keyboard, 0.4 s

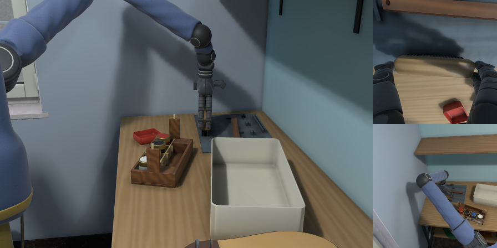R 75 553 1585, 0 100 0, -5 0 -100, 152, tips 0 -102 170, 15 101 172, -15 101 172. Base. Camera 616, 0 34 94, 100 1 0

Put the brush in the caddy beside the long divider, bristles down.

> a6 r40 s36 e1
